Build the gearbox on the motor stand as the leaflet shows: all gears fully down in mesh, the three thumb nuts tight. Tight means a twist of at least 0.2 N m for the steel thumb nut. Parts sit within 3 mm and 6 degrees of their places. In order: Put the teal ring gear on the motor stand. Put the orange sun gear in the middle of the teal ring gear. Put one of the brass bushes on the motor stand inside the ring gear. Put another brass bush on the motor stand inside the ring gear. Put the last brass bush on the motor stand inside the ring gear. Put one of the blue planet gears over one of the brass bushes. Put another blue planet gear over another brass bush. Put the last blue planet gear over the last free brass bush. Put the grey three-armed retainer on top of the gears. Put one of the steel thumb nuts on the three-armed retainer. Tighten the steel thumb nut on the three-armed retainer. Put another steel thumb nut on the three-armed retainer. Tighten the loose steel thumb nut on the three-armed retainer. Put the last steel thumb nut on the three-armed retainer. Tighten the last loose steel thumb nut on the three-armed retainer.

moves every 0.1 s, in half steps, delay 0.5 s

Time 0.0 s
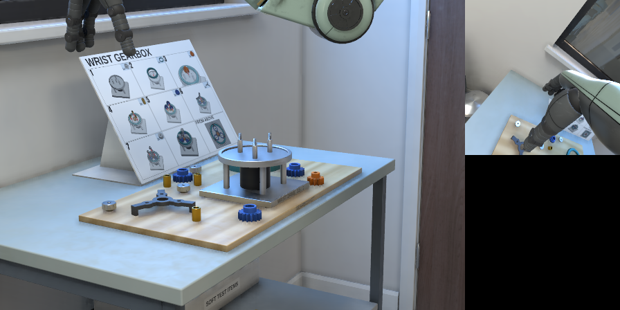C514 R442532582500600500423500564115t519487648i527625649m505626650r484626645e542518573

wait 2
Ri501500500m501500500r500488501
Ri502500500m502500500r500451492
Ri503500500m502500500r502430465
Rm502500500r503440438
Rr504472445
hold
Rr500500491
Ri500499500
R505506509t500504501i500494501m500496500
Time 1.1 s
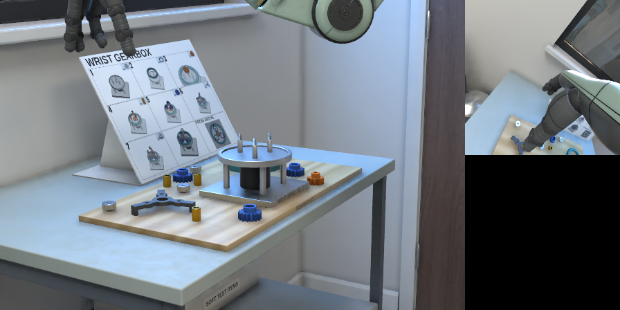C514 R443532582500600500423500564115t519487648i530625649m507626650r484563624e542518573

R514514523t500507501i500491501m500493500
R529528547500502500500t500510501i500489500m500490500
R542544572500506500500t500510500i500489500m500489500
R551554586500508500500t500510500i500490500m500489500
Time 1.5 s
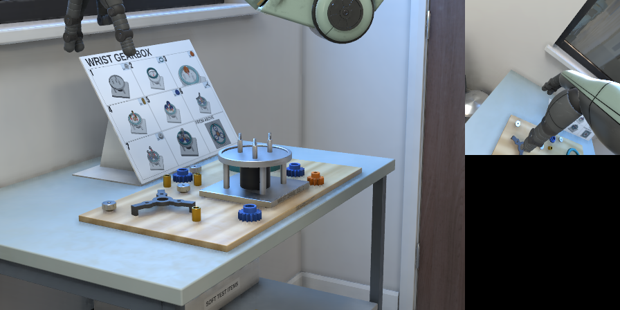C514 R443532582500600500423500564115t519487647i530625649m508626650r487548580e542518573

R555556591500510500500t500510500i500490500m500489500
R554558589500512500500t500511500i500490500m500489500
R554558589500512500500t500511500i500489500m500489500
R554558589500512500500t500511500i500489500m500489500
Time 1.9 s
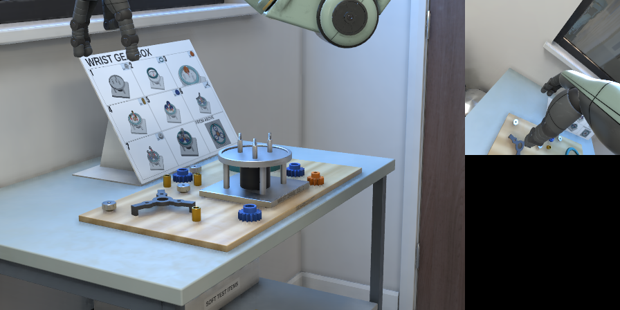C514 R447536589500600500424500564100t520496649i530613650m508617650r487548580e549523577

R555558591502512499500t500510500i500489500m500489500
R555556591502512499500t500510500i500489500m500489500
R555556591502512499500t500509500i500489500m500489500
R556558589501512502500t500509500i500495500m500489500
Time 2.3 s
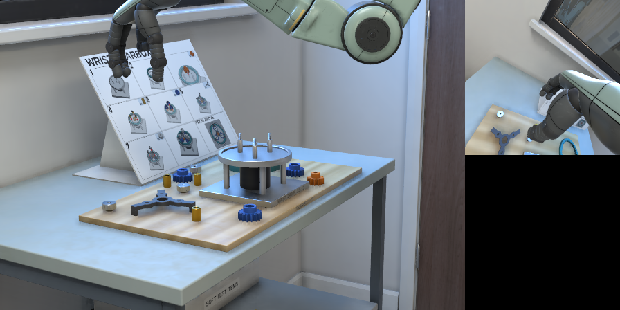C514 R459549609500600500429500570073t520509649i530600650m508603650r487548580e562530584

R556558589501512502500t500510500i500495500m500495500
R555558591502512499500t500499500i500499500m500499500
R555558591502512499500t500506499i500494499m500496499r500501498
R554558589502512499500t500501500i500499500m500498500r500501500
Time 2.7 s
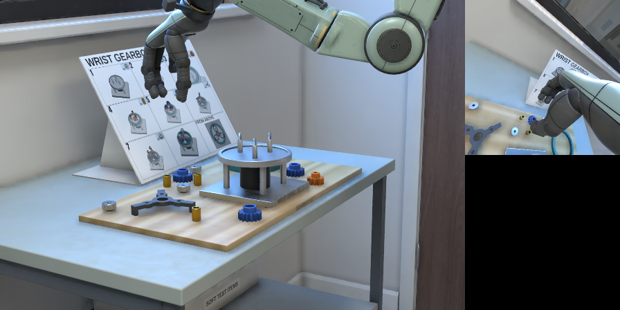C514 R471562629500600499435501576047t520521649i530586650m508589650r487548580e572534588

R555558591502512499500t500502500i500499500m500499500
R552556588503512501500t500509498i500496499m500496499r500500499
R551554586503512501500t500501500i500501500m501500500r500499500
R548548579502510499500t500503500i500499500m500499500
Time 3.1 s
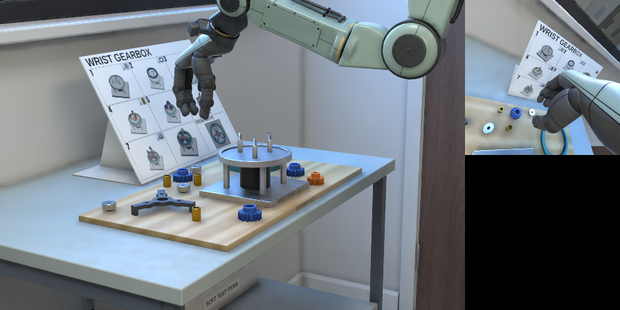C514 R483574649500600499442501582034t520528649i530580650m508582650r487548580e580536591

R537540565502506499500t500497501i500503501m500502501r500500501
R526528546
R516516528503502501500m500501500
R508508516
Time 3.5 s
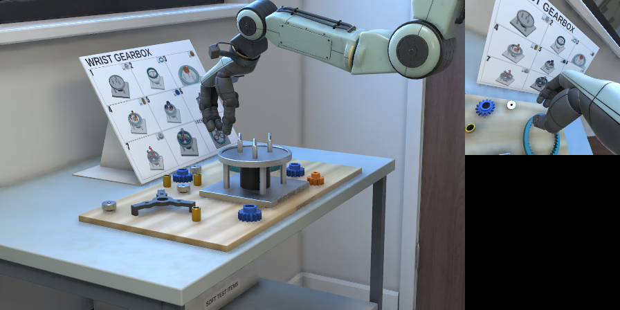C514 R495587669500600499450501587023t520535648i530576649m508578649r487549579e583537595

hold
R500500500
hold
R500500500
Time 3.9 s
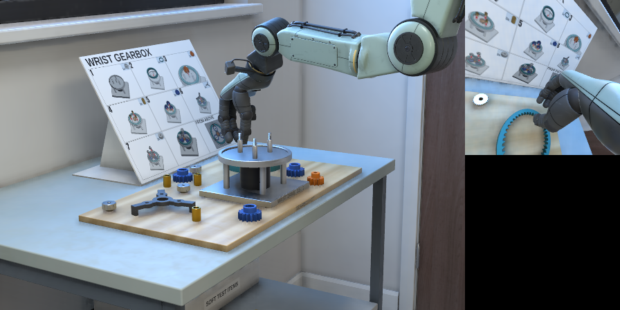C514 R502595681500600499453501588026t520533649i530579650m508579650r487548580e584536599

hold
hold
hold
R502506499499502498500
R503514501499506498500
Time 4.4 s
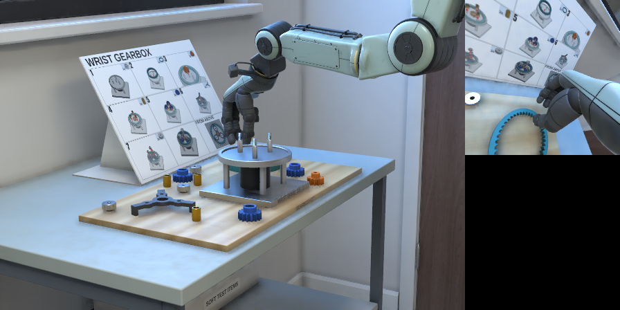C514 R503596683500600500454500589027t520533649i530579650m508579650r487549580e584536599

R503522501
R503528501500504500500
R502528499
R500522500
R500516500
R500510500
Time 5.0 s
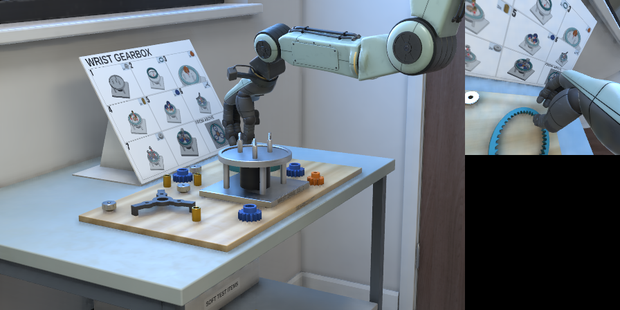C514 R504599683500600500456501590027t520533649i530579650m508579650r487549580e583536599

hold
hold
Rt500502500i501498500m500498500
R500502500500498500500t500505500i500494500m500495500
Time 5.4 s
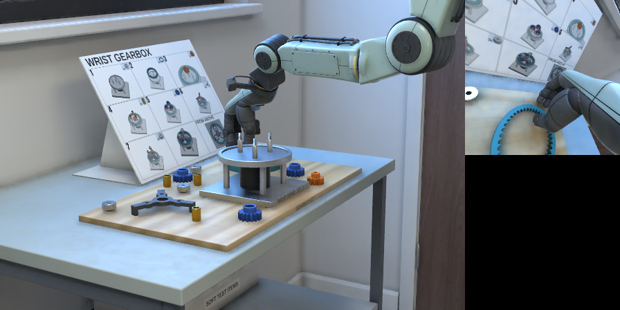C514 R504604683501600499457501590027t520533649i530579650m508579650r487549580e583536599

Ri500494500
R502502499500500500500t500504500i500494500m500495500
Rt500504500i500493499m500495500
Rt500504500i500493499m500495500
Rt500504500i500494500m500495500
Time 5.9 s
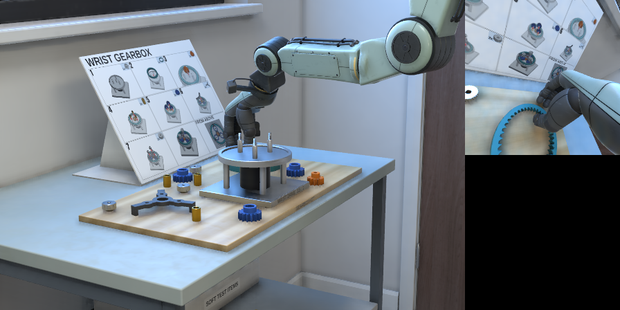C514 R504604683500600500457500590023t520535649i531577650m508577650r487549580e583536600

Rt499502500i500501500m500495500
R498502501t499500500i500501500m500495500
Rt500502499i500498499m500500499
R500502500t501508498i499494499m500498498r500500499
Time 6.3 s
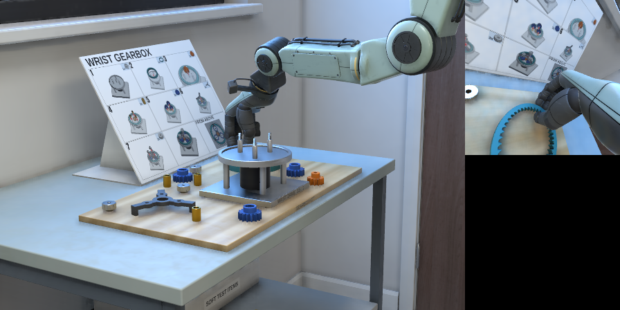C514 R504604683500600500457500590011t520539649i531569650m508571650r487549580e583536599

Rt501515496i499492498m500496497r500500496
R500500500t502518495i498491497m499493497
R500490500r500500496
R500472500t502515495r500500497
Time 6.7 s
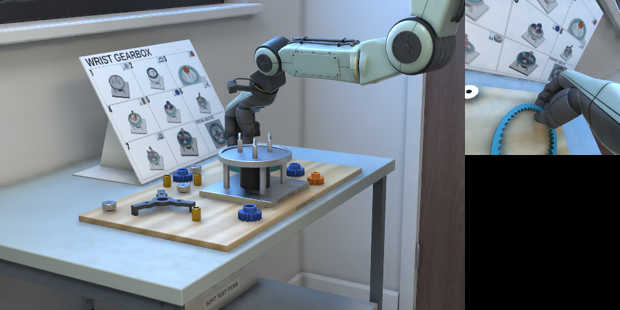C514 R504604683500600500457500590010t519539649i531569650m508567650r487549580e583536599

R498444501500504500500r500500497
R499422498500508500500t502516495r500500497
R501402489499512498500r500501497
R501394472499516498500
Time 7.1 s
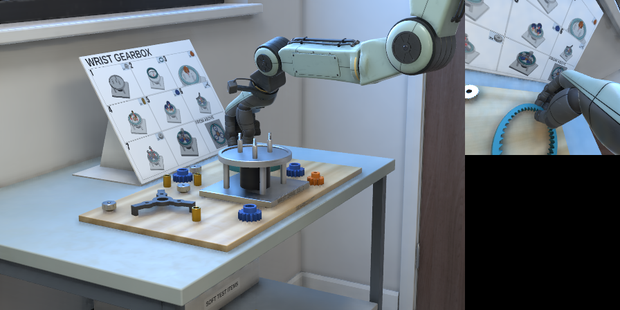C514 R504604683500600500457500590007t519542649i531567650m508567649r487549576e583536599

R504412437497518499500r500501497
R507442404497520499500
R511462384497520499500
R511474378497520499500i498491497r500501498
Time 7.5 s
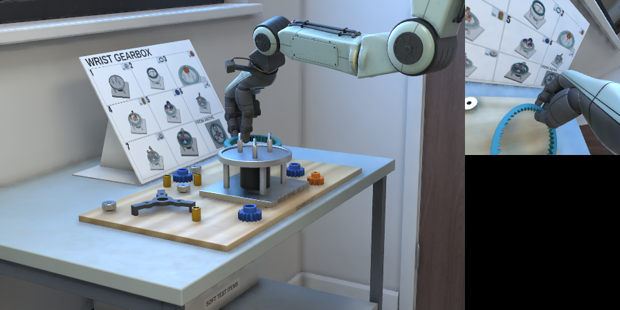C514 R504588682500600500462500592007t519541649i531567650m508567649r487549572e583536598

R511480378497520497500
R511484384497518497500
R508496400496516499500
R506510420496512499500
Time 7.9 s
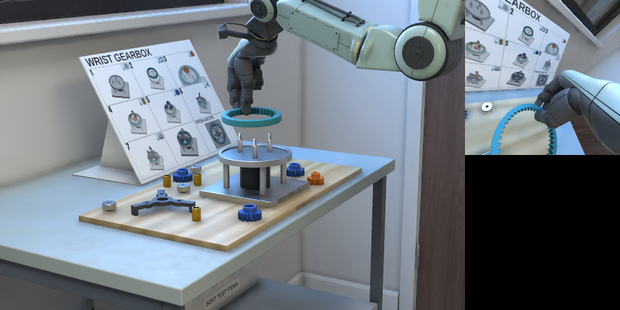C514 R505573663500600500475500597007t519541649i531567650m508567649r487550569e587538590

R505520452
R502522480497502499500
R501514496497502499500
R499506498
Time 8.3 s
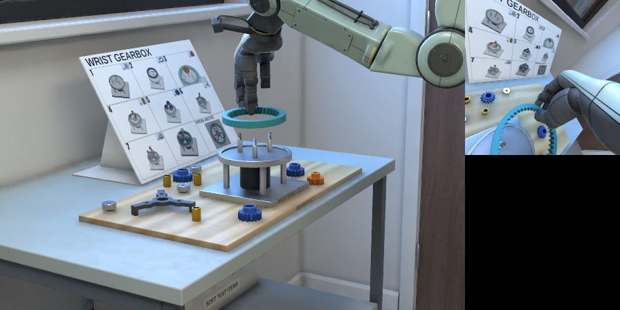C514 R508570639500600500489500599007t519541649i531567650m508567649r487551567e593539583

hold
hold
hold
hold
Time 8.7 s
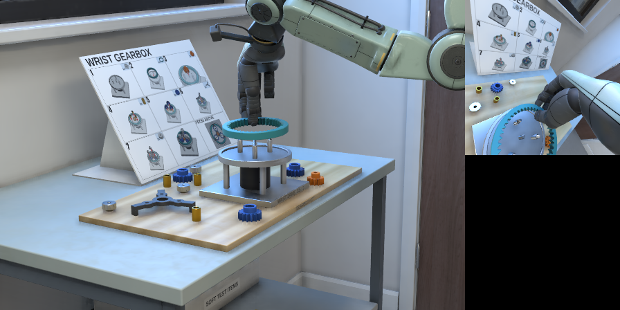C514 R508574632500600499492501600007t519541649i531567650m508567649r487551567e595540582

R501500504498500505500
R501502504497498510500
R503506503498498507500
R503510501499500504500
R500516500
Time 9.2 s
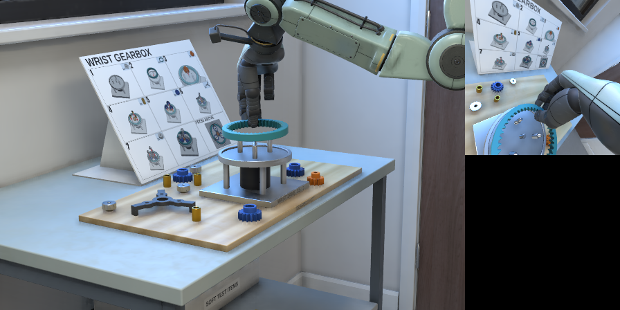C514 R508574632500600498492502600007t519541649i531567650m508567649r487551567e594540582

R500520500
R500522500i498490496m500495498r499501500
R500524500
R500524500
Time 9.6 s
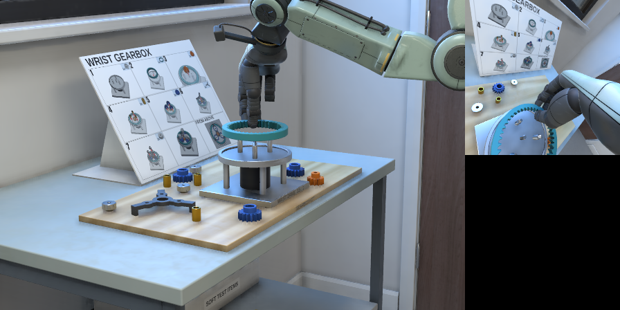C514 R508575633496600497491503600007t519541649i531567650m508567649r487551567e597540581

R500522500
R500516500
R500510500
hold
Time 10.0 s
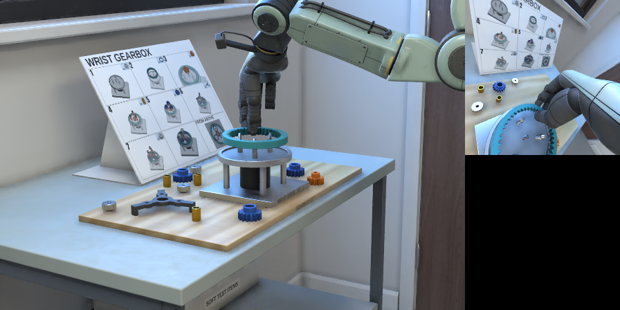C514 R508579633495600497492503600007t519541649i531567650m508567649r486551567e599540581

R502500499
hold
hold
Rt502512497i499493498m500496499
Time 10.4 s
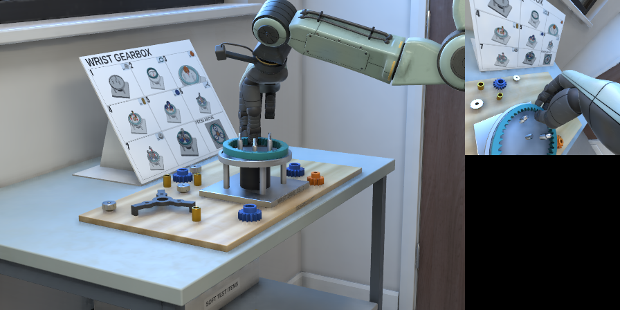C514 R508584633495600497492503600007t519541649i531566650m508567649r486552567e599540580

Rt501504499i500498499m500499499
Rt500499500i500501500m500501500
hold
Ri499501500m500501500
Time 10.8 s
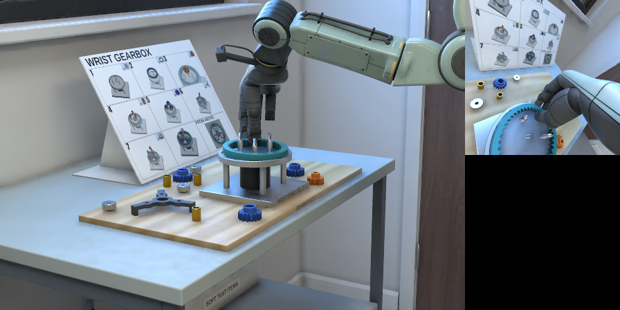C514 R508584633495600497492503600007t519541649i531567650m508567649r486552567e599540580

Rt500499500m500501500
Rt500497499i500503499m500504500
Rt500495499i500507499m500508500r500499503
Rt500497500i500507500r500499506
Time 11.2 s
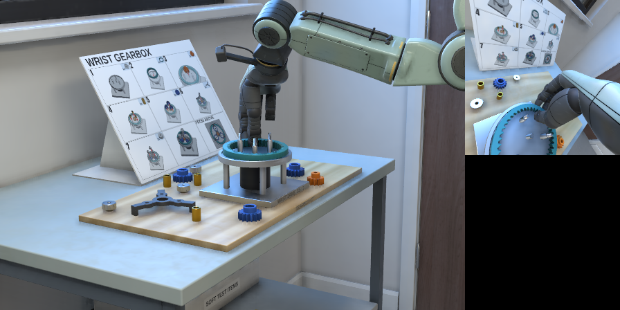C514 R508584633495600497492503600010t519539649i531568650m508568649r486552567e599540580

R500496500t500500501r500499506
R500484500m500501501r501499507
R500472500t500501500r501499506
R500458500r501498505
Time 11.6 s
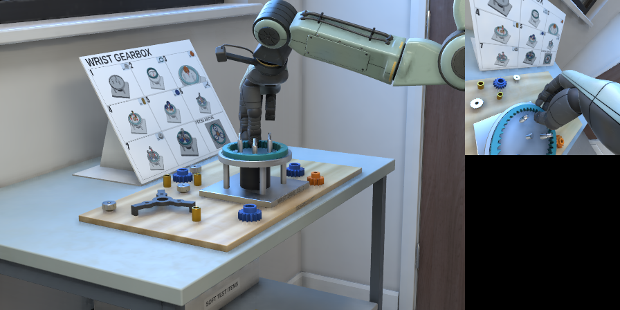C514 R508584633495600497492503600016t519537648i531571649m508572649r486551568e599540580

R500452500r500499503
R500462500
R498478501
R498490501
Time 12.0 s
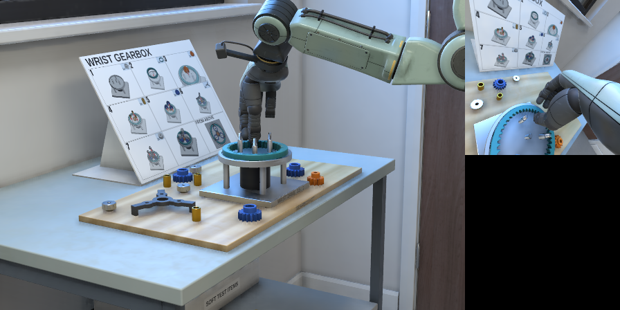C514 R508581633495600497492503600021t519536649i530576650m508576650r487550577e599540581

R500496500
hold
hold
hold
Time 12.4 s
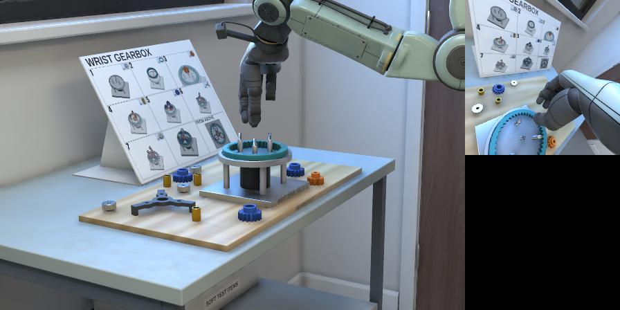C514 R508573633495600497492503600021t519536649i530576650m508576650r487549580e597540581

Rt500495501i500507502m500496497
Rt500480503i498523504m499482483
Rt500464501i494537501m499478463
Rt501460498i494537497m499482451
Rt501470496i494526495m501494460
Ri494513496m501500479
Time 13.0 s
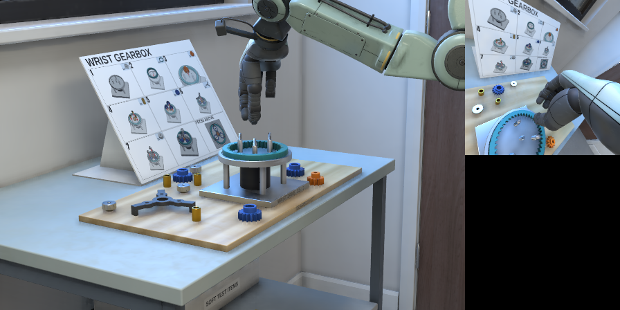C514 R508572633495600497492503600021t519536649i530576650m508576650r487549580e597540581

Rm501501492
hold
hold
hold
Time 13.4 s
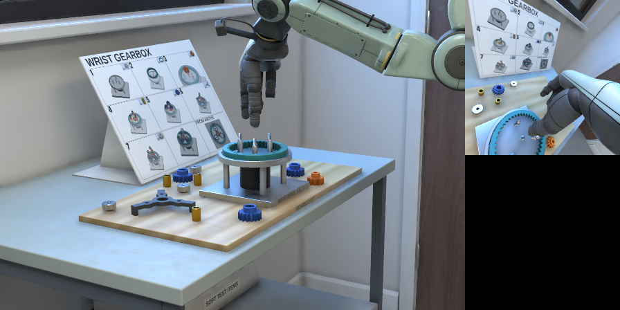C514 R508572633495600497492503600068t520498650i525617651m507552604r487549580e597540581

R502500499t500502500i500499500
R513496500t500508501i500496501
R530494500t500511501i500493500
R561506500502500499500t499512500i499494499
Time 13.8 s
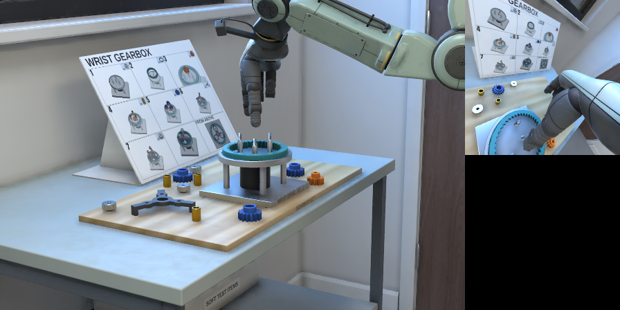C514 R508572633495600497492503600081t520488648i520622649m508553590r487549580e597540581

R589524501505502496500t499511500i499494499
R602536501505502496500t499511500i500493499
R601546499505502496500t500509499i500491500
R570542499t500510493i500490495
R527522499t502511485i501490490
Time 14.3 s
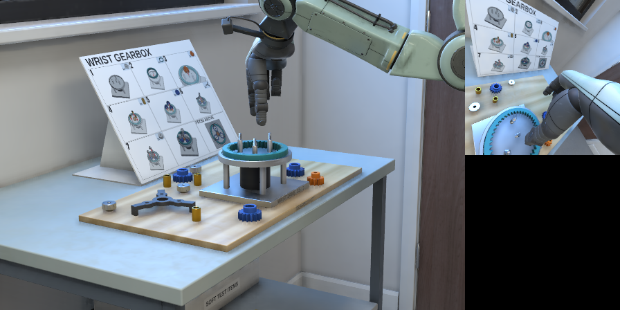C514 R515572633495600497492502600065t520499649i520613651m508553590r487549580e603540579

R503506501t502510482i502490485
Rt501504490i502491486
R500500500t501504494i501497492
Ri500499498
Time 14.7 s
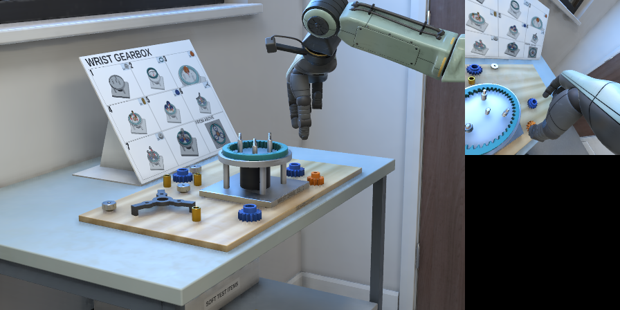C514 R535581633497600501493499600046t519512647i519602649m508553590r487549580e622539572

Rt501505497i500499501m500500499r500500499
Rt500499499i500499498r500499500
Rt499498502i500500499
Rt500504499i501495496m500500498r500500498
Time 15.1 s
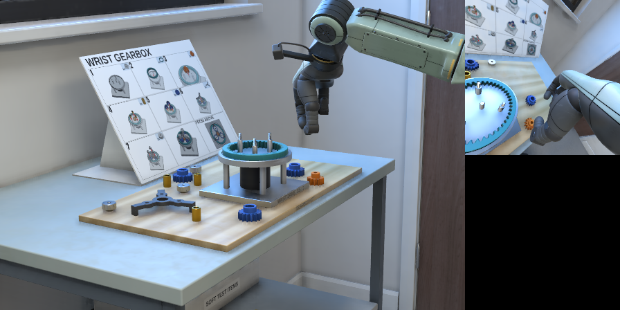C514 R536582633498600501493499600030t521522631i522589632m508553590r487549580e623539572

R500502500t500500499i500500499m500500501r500501500
R503512501502506499500t501503499i501497499m500500501
R506524500502516499500t500498500i499502501
R512542498502532499500i500501501r500500501
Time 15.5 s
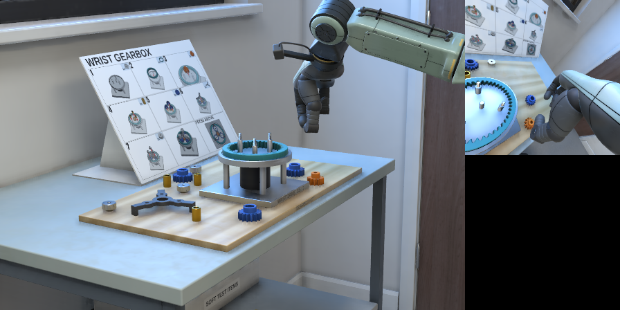C514 R536582633498600501493499600028t522524629i522589631m508553589r487548580e623539572

R518554498503546497500
R518554498503546497500
R515548499501542497500
R511534501499528498500
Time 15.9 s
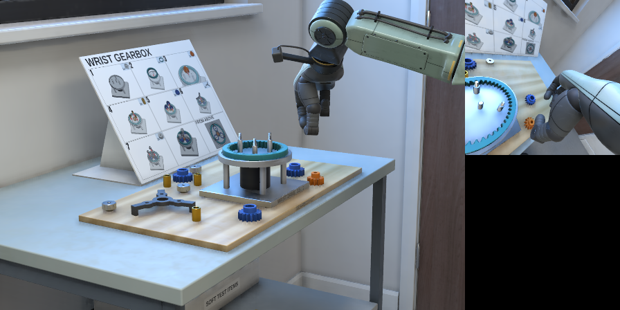C514 R536584633498600502499498600025t522526628i522587630m508553590r487549579e622539572

R508520499499514498500
R504510499
R500504500500502500500
hold
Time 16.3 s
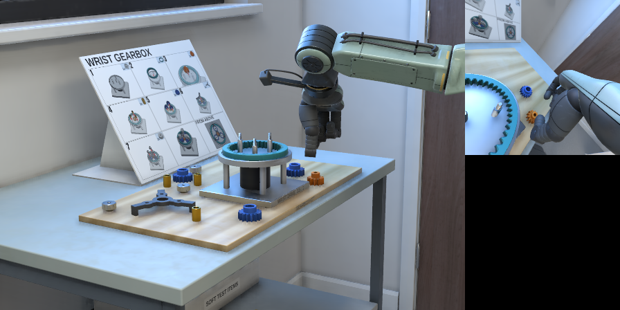C514 R540596633500600504532496595027t522524628i522588630m508553590r487549580e617540575

R500500500
hold
hold
R501506497
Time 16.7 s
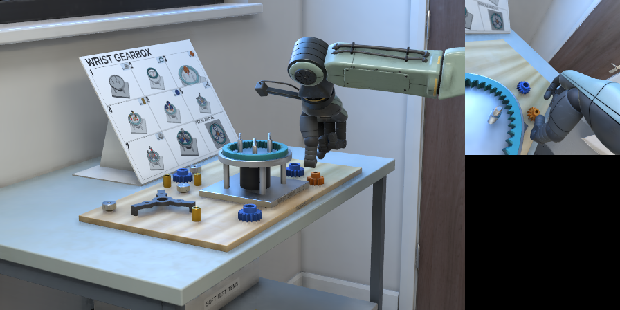C514 R541599633501600504538496592027t522524628i522588630m508553590r487549580e615540576

R501514497
R499522498
R499526498
R500526500
R500524500
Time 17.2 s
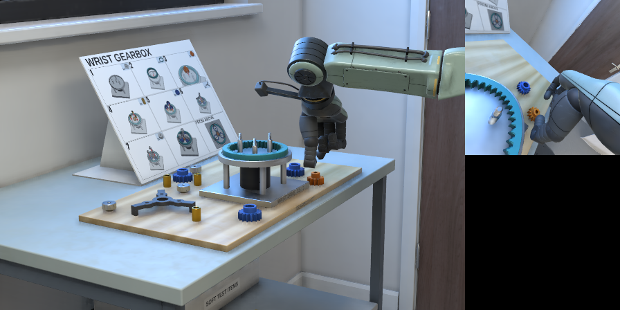C514 R541599632501600504538496592027t522524628i522588630m508553590r487549580e615540576

R500516500
R500508500
Rt501500501
R500504500
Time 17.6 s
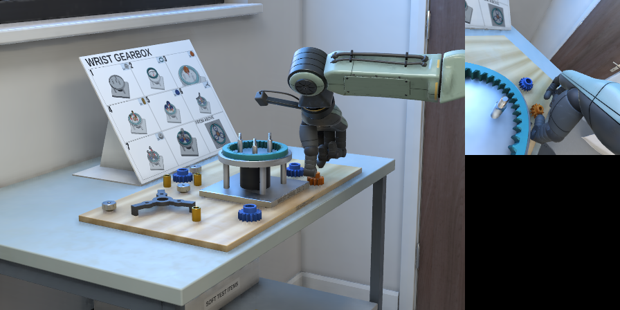C514 R541605632501600504538496592027t522524628i522588630m508553590r487549580e615540576

R500504500499500498500
hold
hold
Rt501501501i500498500
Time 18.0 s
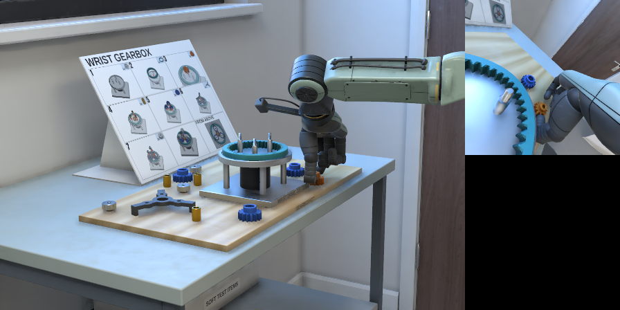C514 R541607632501600503538496592026t521525628i522588630m508553590r487549580e615540576

Rt501504501i500495500
hold
Rt501504500i501495500
Ri501495500
Rt501502500i501495500
Rt501502501i501495500
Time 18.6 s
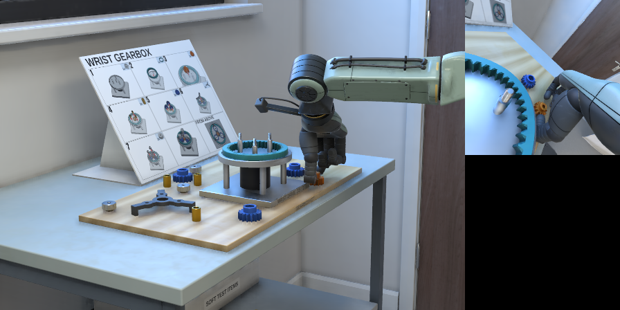C514 R541607632501600503538497592025t521526628i522587630m508553590r487549580e615540576

Rt501503501i500495500
Rt501500500i499500500
Rt501501499i500498499m500500499r500500499
Rt501503498i501496497m500500496r500500496
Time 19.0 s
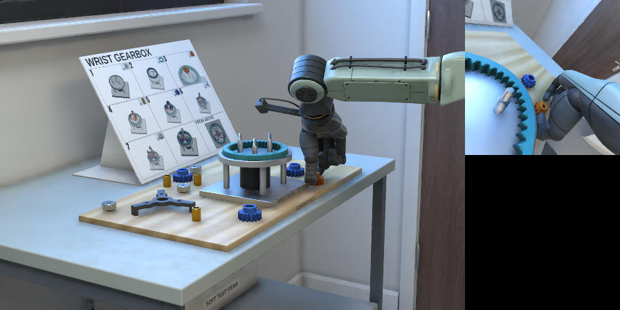C514 R541607632502600503538497592017t522530628i523580631m508553590r487549580e615540576

R500502500t501505498i501494497
R500500500m500500496r500500496
R500490500t500505498i501492497m500500496r500500497
R500476500500498500500t500504499i501493498m500500496r500500497
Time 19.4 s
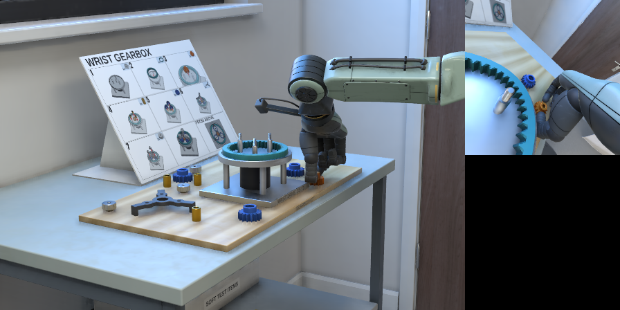C514 R541607632502600503538496592015t522531629i523578631m508553590r487549580e615540576

R498452501500492500500t500502499i501495499m500500496r500500497
R496428501500482500500t500501499m500500496r500501497
R487406500500464500500
R475398494500448500500t500502498i501495498r500501498
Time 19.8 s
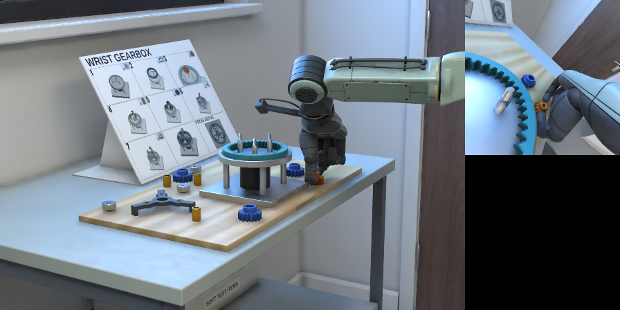C514 R541607632502600503538496592014t522532629i523579631m508553585r487549575e615540576

R450408479500442500500t500503498r500501498
R424428465500440500500t500504498i501494497m500501498
R405450459500440500500i501493497r500501498
R401468458500442500500t500505498m500501498
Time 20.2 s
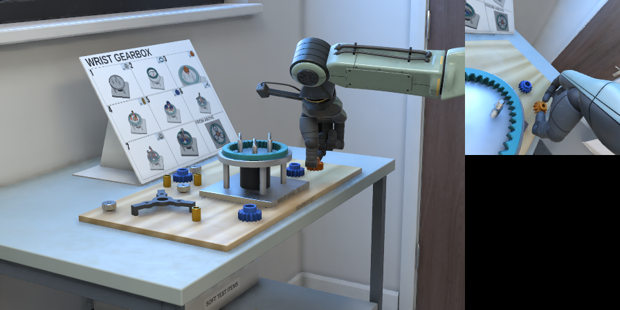C514 R541594632501600503528497596014t522532629i523578631m508553580r487549571e619539575

R411488463500452500500
R431504471499464503500m500500499
R460516482499478503500
R485520493499490503500
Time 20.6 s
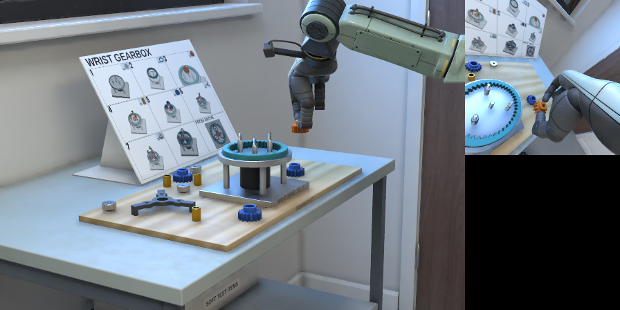C514 R528576627500600504485496599015t522532629i523578631m508553578r487551569e617540576

R495514498
Rt499504498r500501499
Rt499502498i501495498
Rt499501498i501496498m500500502r500499501
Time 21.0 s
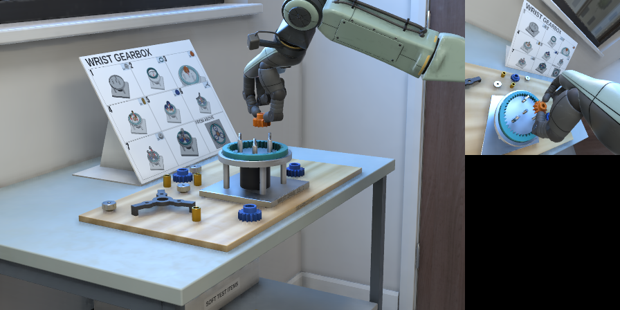C514 R511574620499600504454496589015t522532629i523578631m508554576r487551568e611540578

Rm500499503r500498503
Rm500499503
Rm500499503r500500502
hold
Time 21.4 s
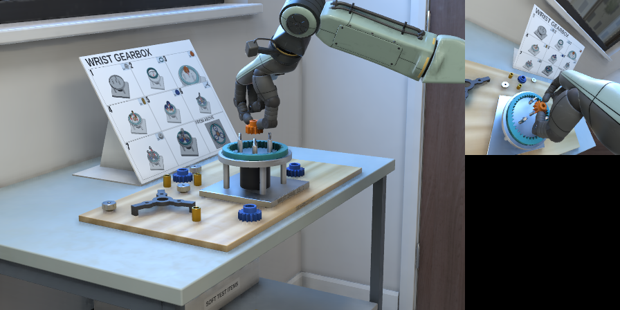C514 R510576619499600503452496588015t522532629i523578631m508554576r487552568e611540578

hold
R500502500501498502500
R502504499
R502506499
